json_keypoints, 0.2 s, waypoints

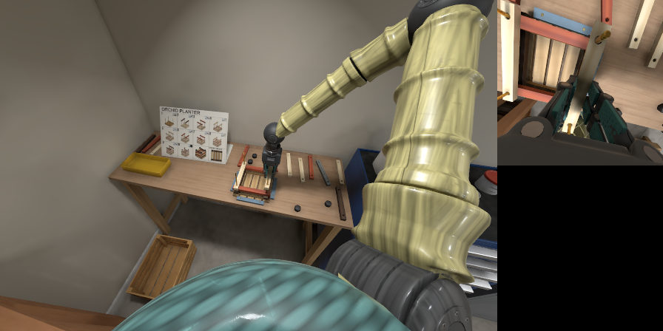R 591 -392 131, 0 0 -100, -65 -76 0, 21. Base. Head -27 46. Camera 122 -38 782, 62 -31 -72, -45 -89 0
{"arm": {"points": [591.7, -392.0, 251.3, 604.5, -376.5, 131.2, 577.8, -407.9, 131.4]}, "base": [0.0, 0.0, 0.000], "head": [-0.472, 0.803]}

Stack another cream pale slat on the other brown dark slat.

{"arm": {"points": [590.5, -392.3, 221.9, 597.0, -384.6, 101.9, 583.8, -400.0, 101.9]}}
